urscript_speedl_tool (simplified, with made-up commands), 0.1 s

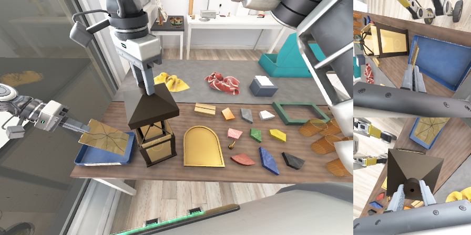R -85 194 273, 1 100 0, -70 0 72, 35. L -337 364 244, 65 76 2, -76 65 -2, 2. Base. Head -11 50. Camera 1340, 0 77 64, 100 0 0

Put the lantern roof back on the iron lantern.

right: speedl(in_tool([0.047, -0.026, 0.112, -0.03, -0.05, -0.13]), a=5)
right: rq_move(197)
left: speedl(in_tool([0.000, 0.000, 0.000, 0.00, 0.00, 0.00]), a=5)
left: rq_move(255)
set_base([0.000, 0.000, 0.00])
set_head([0.00, 0.00])
